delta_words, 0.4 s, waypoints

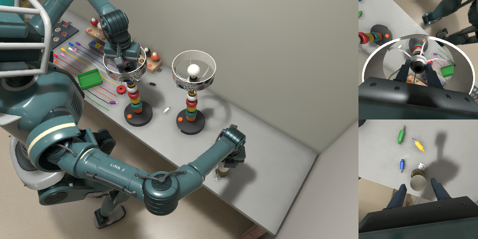R 165 952 389, 0 100 0, 100 0 -2, 64. L -189 729 661, 1 100 1, -98 0 18, 40. Base. Camera 1026, 0 85 53, 100 1 0

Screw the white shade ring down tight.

R right 0 L up 1 cw 20 close 1 B500500500
